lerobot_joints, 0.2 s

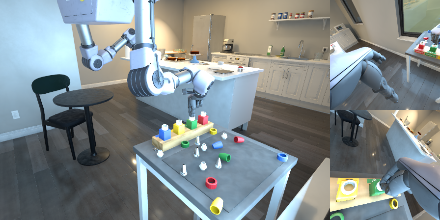R joints -22 15 114 39 -63 -45, 318 -254 970, 0 1 -100, 71 71 0, 0, tips 16 43 121, 21 53 126, 5 44 122, -12 43 55, -28 41 50. L joints 9 12 114 48 -95 -16, 460 194 1145, -18 -27 -95, -77 64 -3, 96, tips 15 12 123, 26 -105 124, 5 -106 125, -16 -106 122, -40 -102 103. Torso joints 712. Base. Camera -470 -719 1347, 72 59 -37, 63 -77 1
{"right_j1.pos": -22.5, "right_j2.pos": 14.5, "right_j3.pos": 114.2, "right_j4.pos": 39.2, "right_j5.pos": -63.3, "right_j6.pos": -45.0, "right_grip.pos": 0, "right_thumb_x.pos": 15.9, "right_thumb_y.pos": 42.8, "right_thumb_z.pos": 121.3, "right_index_x.pos": 20.9, "right_index_y.pos": 53.1, "right_index_z.pos": 126.2, "right_middle_x.pos": 5.0, "right_middle_y.pos": 43.7, "right_middle_z.pos": 122.0, "right_ring_x.pos": -11.8, "right_ring_y.pos": 42.9, "right_ring_z.pos": 55.0, "right_little_x.pos": -27.9, "right_little_y.pos": 40.7, "right_little_z.pos": 50.2, "left_j1.pos": 9.4, "left_j2.pos": 12.0, "left_j3.pos": 114.1, "left_j4.pos": 48.5, "left_j5.pos": -94.8, "left_j6.pos": -16.4, "left_grip.pos": 100, "left_thumb_x.pos": 15.0, "left_thumb_y.pos": 12.0, "left_thumb_z.pos": 123.1, "left_index_x.pos": 25.9, "left_index_y.pos": -105.4, "left_index_z.pos": 124.4, "left_middle_x.pos": 5.0, "left_middle_y.pos": -106.2, "left_middle_z.pos": 125.3, "left_ring_x.pos": -16.1, "left_ring_y.pos": -106.3, "left_ring_z.pos": 121.7, "left_little_x.pos": -39.7, "left_little_y.pos": -102.0, "left_little_z.pos": 103.2, "t1.pos": 712.3, "forward.pos": 0.0, "left.pos": 0.0, "turn_left.pos": 0.0}

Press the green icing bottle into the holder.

{"right_j1.pos": -28.2, "right_j2.pos": 14.3, "right_j3.pos": 120.6, "right_j4.pos": 37.1, "right_j5.pos": -63.2, "right_j6.pos": -43.3, "right_grip.pos": 0, "right_thumb_x.pos": 14.1, "right_thumb_y.pos": 41.6, "right_thumb_z.pos": 121.4, "right_index_x.pos": 20.7, "right_index_y.pos": 51.7, "right_index_z.pos": 125.6, "right_middle_x.pos": 5.0, "right_middle_y.pos": 49.2, "right_middle_z.pos": 125.0, "right_ring_x.pos": -11.9, "right_ring_y.pos": 41.9, "right_ring_z.pos": 58.6, "right_little_x.pos": -27.4, "right_little_y.pos": 39.2, "right_little_z.pos": 53.7, "left_j1.pos": 9.3, "left_j2.pos": 12.1, "left_j3.pos": 114.4, "left_j4.pos": 48.5, "left_j5.pos": -94.8, "left_j6.pos": -16.2, "left_grip.pos": 100, "left_thumb_x.pos": 15.0, "left_thumb_y.pos": 12.0, "left_thumb_z.pos": 123.1, "left_index_x.pos": 25.9, "left_index_y.pos": -105.4, "left_index_z.pos": 124.4, "left_middle_x.pos": 5.0, "left_middle_y.pos": -106.2, "left_middle_z.pos": 125.3, "left_ring_x.pos": -16.1, "left_ring_y.pos": -106.3, "left_ring_z.pos": 121.7, "left_little_x.pos": -39.7, "left_little_y.pos": -102.0, "left_little_z.pos": 103.2, "t1.pos": 712.4, "forward.pos": 0.0, "left.pos": 0.1, "turn_left.pos": 0.0}
